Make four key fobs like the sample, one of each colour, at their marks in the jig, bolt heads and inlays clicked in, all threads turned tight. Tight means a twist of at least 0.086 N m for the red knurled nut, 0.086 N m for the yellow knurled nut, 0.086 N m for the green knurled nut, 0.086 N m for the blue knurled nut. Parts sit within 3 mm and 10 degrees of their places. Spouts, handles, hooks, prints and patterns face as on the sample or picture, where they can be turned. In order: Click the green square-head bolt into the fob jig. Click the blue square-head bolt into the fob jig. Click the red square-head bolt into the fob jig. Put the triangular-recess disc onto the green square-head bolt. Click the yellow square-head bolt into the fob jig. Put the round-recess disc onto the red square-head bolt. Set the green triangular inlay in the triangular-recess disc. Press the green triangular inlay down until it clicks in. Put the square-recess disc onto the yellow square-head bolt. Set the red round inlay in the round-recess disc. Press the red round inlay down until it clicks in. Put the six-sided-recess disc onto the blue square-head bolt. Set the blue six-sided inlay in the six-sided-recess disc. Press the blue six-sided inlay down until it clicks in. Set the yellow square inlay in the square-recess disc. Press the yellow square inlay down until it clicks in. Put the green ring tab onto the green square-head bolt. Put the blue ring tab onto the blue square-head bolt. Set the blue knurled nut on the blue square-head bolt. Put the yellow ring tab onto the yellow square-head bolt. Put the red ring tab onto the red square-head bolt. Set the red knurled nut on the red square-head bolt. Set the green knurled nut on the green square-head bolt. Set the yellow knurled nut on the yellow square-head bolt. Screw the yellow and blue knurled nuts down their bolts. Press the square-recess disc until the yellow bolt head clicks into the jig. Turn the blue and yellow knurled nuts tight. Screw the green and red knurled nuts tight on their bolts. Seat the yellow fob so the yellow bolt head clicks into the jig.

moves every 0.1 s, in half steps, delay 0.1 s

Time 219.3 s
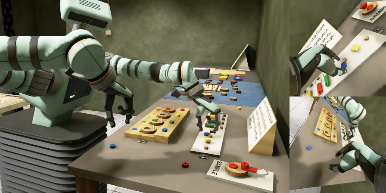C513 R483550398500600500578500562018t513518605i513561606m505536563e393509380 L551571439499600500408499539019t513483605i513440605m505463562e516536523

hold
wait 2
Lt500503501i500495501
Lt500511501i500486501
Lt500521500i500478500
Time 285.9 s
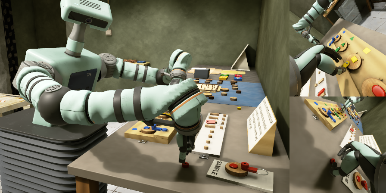C513 R524573392500600500539500592015t514520591i514558592m505536562e448537388 L525565479500600500532500595024t512479605i520442605m506442605e523549566

hold
Lt500504500i499495501m499503498
Lt500513502i498485502m499514488
L499496503t501523500i497475500m499520474
Lt501526498i496475497m500516465
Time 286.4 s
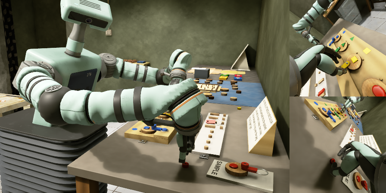C513 R524573392500600500539500592015t514520591i514558592m505536562e448537388 L525565479500600500532500595032t512487606i519432607m505452598e523549566

Lt501520497i495484496m501507471
Lm501502486
Li497497499m500501495
Lm500500497
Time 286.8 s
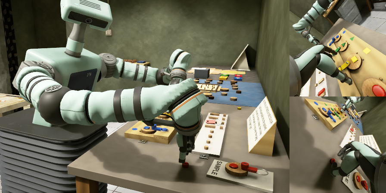C513 R524573392500600500539500592015t514520591i514558592m505536562e448537388 L525564479500600500532500595060t513510603i514412604m505464565e523549566

hold
L498496501t500497501i500508502
L502484499499494498500t500492501i500512502
L508472498497486495500t500489501i500512501
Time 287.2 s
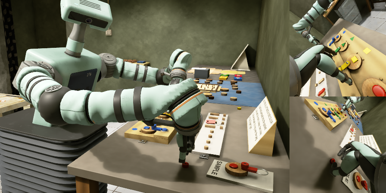C513 R525573392500600500539500592015t514520591i514558592m505536562e448537388 L525564479501600500532500595057t513509604i513415605m505464562e523548566

L519470493497472488500t500488500i500512500
L531476487496458482500t499489500i500511500
L539486483497450479500t499489500i500504500e502492490
L543490479498448477500t500494500i500504500e504492480
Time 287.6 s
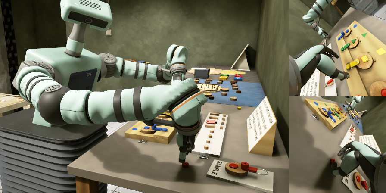C513 R524573392500600500539500592015t514520591i514558592m505536562e448537388 L533559476513599499502500600034t513493605i513431606m505464562e524544566

L544494476501446475500t500496500e503486470
L544494476503444474500t501500500i500501500e503482461
L545496478505444473500t500495500i500506500m500500499
L547500477507444474500t500501500i500501500m500499500
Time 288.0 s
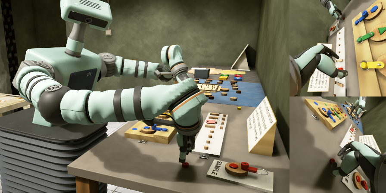C513 R524573392500600500539500592015t514520591i514558592m505536562e448536388 L542558471527596508467501594030t513490605i513432606m505464562e525540561

L548504475511444477500t500495500i500505500m500500499
L546508476512444479500t499500500i500498500m500500501
L542516477515444480500t500499500
L539524479517446481500t500501500
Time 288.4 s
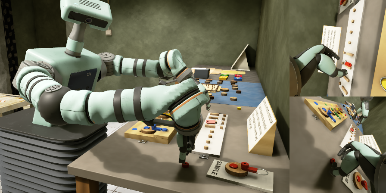C513 R524573392500600500539500592015t514520591i514558592m505536562e448537388 L554561466534588533427502568026t513487605i513434606m505463562e523535541

L528530484516450483500
L516532492516458488500
L508528498514468491500
L501520502508478494500
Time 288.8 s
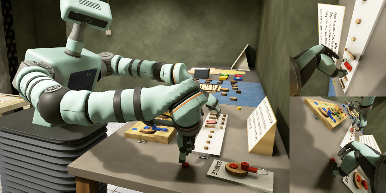C513 R524573392500600500539500592015t514520591i514558592m505536562e448537388 L559567463528581551410503544027t513488605i513433606m505463563e518535528

L497508504505488496500
hold
hold
L497498504
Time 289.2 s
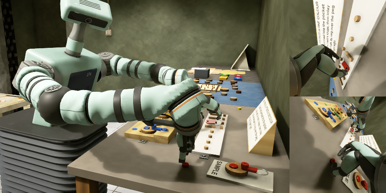C513 R524573392500600500539500592015t514520591i514558592m505536562e448537388 L559569464526579556407505537027t513488605i513433606m505463563e516537522

hold
hold
L495498504
hold
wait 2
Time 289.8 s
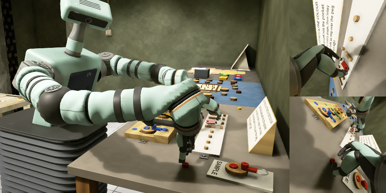C513 R524573392500600500539500592015t514520591i514558592m505536562e448537388 L559569464526579556407504537027t513488605i513433606m505463563e516537522

L499502507
L502508513
L503512516498500501500
L503514516
L503512514
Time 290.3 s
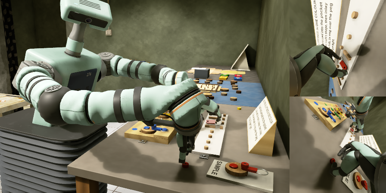C513 R524573392500600500539500592015t514520591i514558592m505536562e448537388 L560572466526579555407504537027t513488605i513433606m505463563e517539525

L502508513
hold
hold
hold
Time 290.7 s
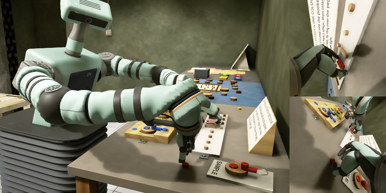C513 R524573392500600500539500592015t514520591i514558592m505536562e448537388 L561574467526579555407504537027t513488605i513433606m505463563e517540526

hold
Lt500497500i500503500
Lt500495500i500505500
Lt500495500i500505500
Lt500495500i500506500
Lt500495500i500506500
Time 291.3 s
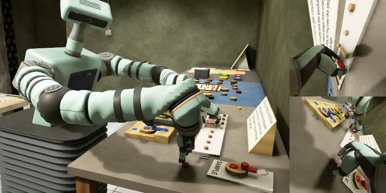C513 R524573392500600500539500592015t514520591i514558592m505536562e448537388 L561574467526579555407504537020t513484605i513438606m505463563e517539526

Lt500499500i500503500
Lt500497499i500504499m500500498
Lm500500497
Lt500494499i500505499
Lm500500498
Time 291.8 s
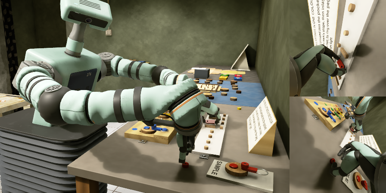C513 R524573392500600500539500592015t514520591i514558592m505536562e448537388 L561574467526579555407504537020t513483604i513439606m505463561e517539526

hold
hold
L497494504496500502500
L497490504493502503500
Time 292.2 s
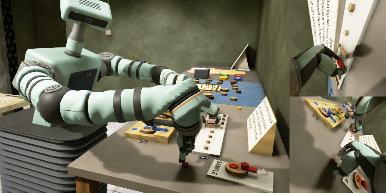C513 R524573392500600500539500592015t514520591i514558592m505536562e448537388 L561574467526579555407504537019t513483604i512439606m505463559e517539526

L498486505487502506500
L500486509479504508500
L503490510472504511500
L503492512471504514500
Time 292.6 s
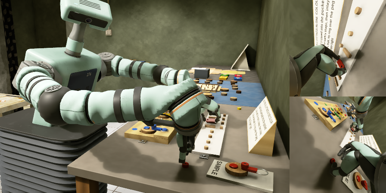C513 R524573392500600500539500592015t514520591i514558592m505536562e448537388 L561572467523585547408504539019t513483604i512439606m505463559e519539531

L503490512471504514500
L504492513470504512500
L504494513469506513500
L504494513471506514500
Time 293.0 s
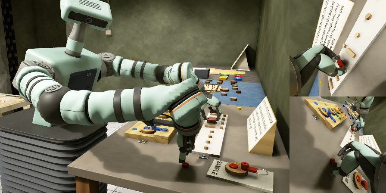C513 R524573392500600500539500592015t514520591i514558592m505536562e448537388 L562571468516595526409504541019t513483604i512439606m505463559e523540541

L504494513475504512500
L503496512477502511500
L502498508482502509500
L500498504489502505500
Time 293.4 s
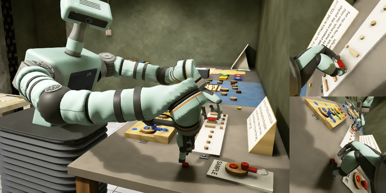C513 R524573392500600500539500592015t514520591i514558592m505536562e448537388 L563571470507600506410504543019t513483604i512439606m505463559e524544550

L500498504495502503500
hold
hold
hold
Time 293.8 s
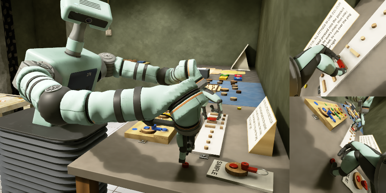C513 R524573392500600500539500592015t514520591i514558592m505536562e448537388 L563571470504600501410503544019t513483604i512439606m505463559e524545552

L498498501498500501500
L497500499498502501500
L498502501
L499502503
hold
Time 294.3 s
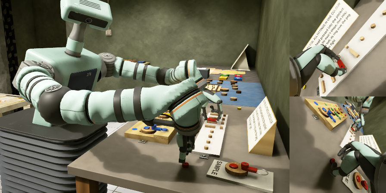C513 R524573392500600500539500592015t514520591i514558592m505536562e448537388 L563572470504600500411503545019t513483604i512439606m505463559e524545552

L496498502
hold
hold
Lt500497500m500500499
Lt500499500i500502500
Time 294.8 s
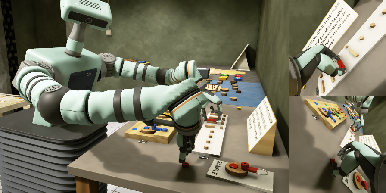C513 R524573392500600500539500592015t514520591i514558592m505536562e448537388 L563573470504600500411503545019t513483604i512439606m505463559e524545552

Lt500501500i500499500m500500501
Lt500501500i500498500m500500501
Lt500502500i500498500
Lt500502500i500497500
Lt500504500i500495500
Lt500503500i500496500m500500502
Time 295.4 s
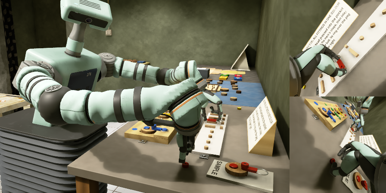C513 R524573392500600500539500592015t514520591i514558592m505536562e448537388 L563573470504600500411503545023t512485605i512437606m505463559e524545552

Li500498500
Lm500500502
L499494503
L499486503m500500501
L497478504
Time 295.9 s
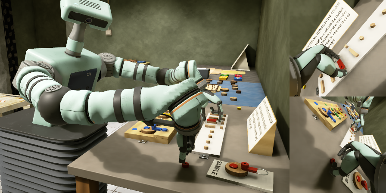C513 R524573392500600500539500592015t514520591i514558592m505536562e448537388 L563572470504600500411503545027t512488605i512433606m505463562e524545552

L496476502i501501500
L498478501
L498486501
hold
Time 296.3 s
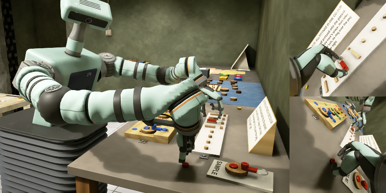C513 R524573392500600500539500592015t514520591i514558592m505536562e448537388 L563568470504600500411503545027t512488605i513434606m505463562e524543552

L499496503
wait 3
Li500499500m500500501
Lt500505501i501493501m499499510
Lt500513500i504485500m499489528
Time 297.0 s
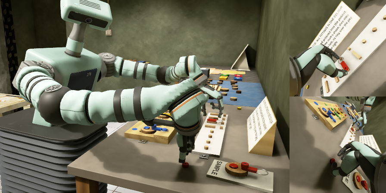C513 R524573392500600500539500592015t514520591i514558592m505536562e448537388 L563568470504600500411503545027t512488605i513433606m505463563e524543552

Lt501519499i505481499m499463539
Lt501518498i505484498m501452531
Li504491498m501460514
Lm501477502
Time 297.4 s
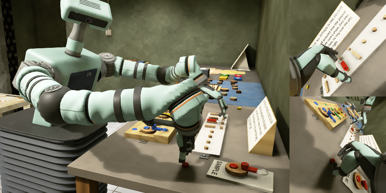C513 R524573392500600500539500592015t514520591i514558592m505536562e448537388 L563568470504600500411503545077t513508604i518412605m505425605e524543552

hold
hold
L499492503500510500500t500495501i500506501m500507500
L499488503500520500500t500489501i500511501m500512500
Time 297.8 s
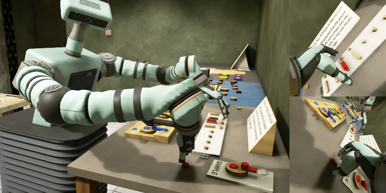C513 R524573392500600500539500592015t514520591i514558592m505536562e448537388 L563568470504600500411503546081t513511603i520412605m505411605e524543552

L499490503500534500500t500487501i500511500m500512500
L497494504498548501500t500487500m500512500
L500496504499556503500t499488500i500507499m500512500
L499498503501560502500t499488500i500511500m500512500
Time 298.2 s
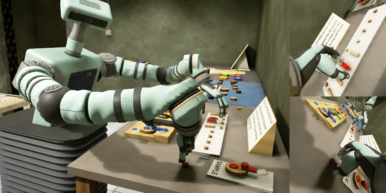C513 R524573392500600500539500592015t514520591i514558592m505536562e448537388 L563567470502600499433502574054t513494604i520426605m505429605e524544556

L499496503501562502500t500487500i500512500m500512500
L499496503501562502500t500489500i500512500m500507500
L499496503500562500500t500497500i500505500m500505500
L499496503500562500500t500497500i500505500m500503500
